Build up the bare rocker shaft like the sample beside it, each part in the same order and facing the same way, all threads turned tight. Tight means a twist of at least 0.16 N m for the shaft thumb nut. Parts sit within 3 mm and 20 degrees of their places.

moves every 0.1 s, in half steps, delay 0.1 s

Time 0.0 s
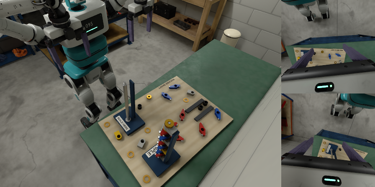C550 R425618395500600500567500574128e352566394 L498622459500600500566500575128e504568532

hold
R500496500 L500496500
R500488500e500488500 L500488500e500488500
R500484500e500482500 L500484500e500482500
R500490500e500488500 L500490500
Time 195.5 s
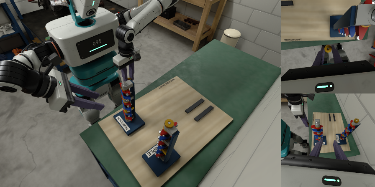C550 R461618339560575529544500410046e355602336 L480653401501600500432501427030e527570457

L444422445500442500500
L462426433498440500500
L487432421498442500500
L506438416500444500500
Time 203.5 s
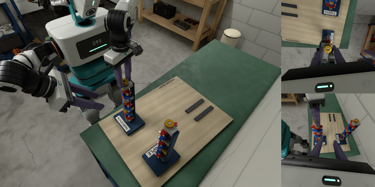C550 R461618339560574529544500410046e355602336 L481626371500600500450500413041e495556445

L500500500500388500500e504502497
L500500500500388500500e500502498
L500500500500388500500
L500500500500396500460e480492503
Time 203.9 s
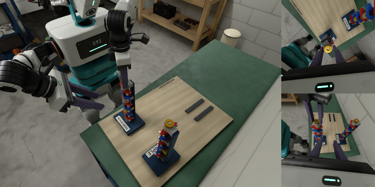C550 R461618339560574529544500410046e355602336 L481626371500600500532500405041e495556445

L500500500500434500500
hold
hold
hold
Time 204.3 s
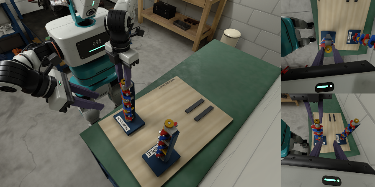C550 R461618339560574529544500410046e355602336 L481626371500600500574500433029e492554445

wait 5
L498500502
hold
hold
L498500502502546500500
L499498504502594502500
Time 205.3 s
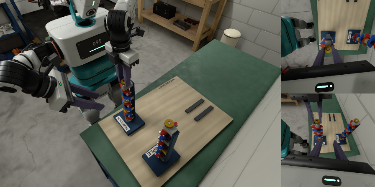C550 R461618339560574529544500410046e355602336 L481626371500600500571500429029e492554445

L499498504500612502500
L499498504500612502500
L498498502502612502500e529520490
L498498502502614502500
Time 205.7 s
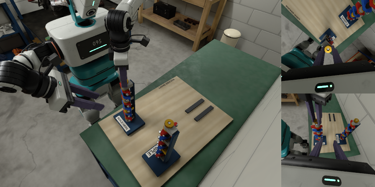C550 R461618339560574529544500410046e355602336 L481626371500600500497500400029e500558444

L498498502500614502500
L498498502500612502500
L498498502500612500500
L498498502500614500500
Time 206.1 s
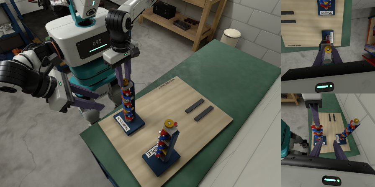C550 R461618339560574529544500410046e355602336 L481626371500600500423500436029e506563442

L498498502500614502500e517520490
L496498503500612502500
L496498503500612500500
L496498503500612502500
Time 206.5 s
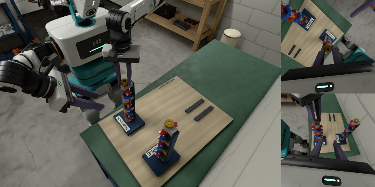C550 R461618339560574529544500410046e355602336 L481626371500600500401500516029e510568440

L496496501500612502500
L496496501500612500500
L496496503500614500500e509518489
L496496503500614502500
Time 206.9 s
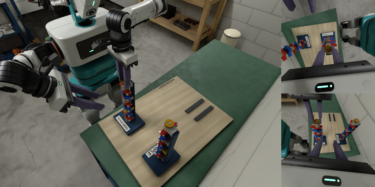C550 R461618339560575529544500410046e355602336 L481626371500600500446500584029e514573437

L496496503500612502500
L496496503500612500500
L496496503500612500500
L496496503500614500500e498500498
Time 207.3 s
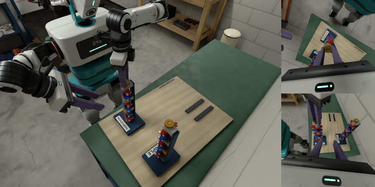C550 R461618339560574529544500410046e355602336 L481626371500600500527500596029e516578435

L496496503500614500500
L496496503500612500500e496494501
L496496503500612500500e496492501
L496496503500606500512
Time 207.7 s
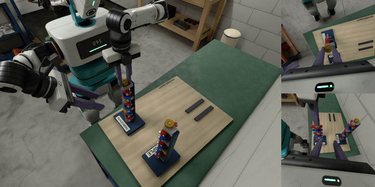C550 R461618339560574530544500410046e355602336 L481627371500600500590500543029e516579434

L497496505500566500500
L497496505502524500500
hold
hold
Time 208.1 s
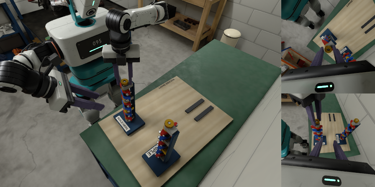C550 R461618339560574529544500410046e355602336 L481626371500600501600500504041e516580434

hold
hold
hold
hold
L500500498500452500500
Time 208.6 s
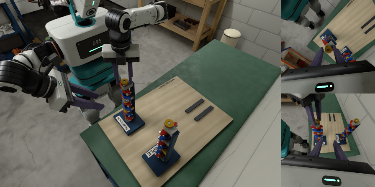C550 R461618339560574529544500410046e355602336 L481626371500600501600500504041e516580434

L500500498500406500500e493480511
L500500500500390500500
L500500502500388500500
L500500502500388500500
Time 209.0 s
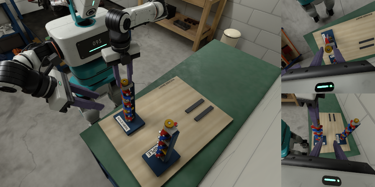C550 R461618339560574529544500410046e355602336 L480626371500600501583500556041e515576435

L500500500500388500500e490476512
L500500500500388500500
L500500498500388500500
L500500500500388500500
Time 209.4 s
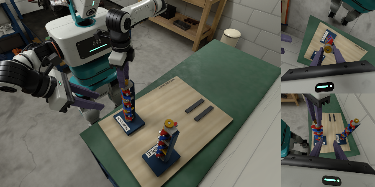C550 R461618339560574529544500410046e355602336 L480626371500600501513499599041e513572438

L500500500500388500500e484474512
L500500500500388500500
L500500500500388498500
L500500500500388498500
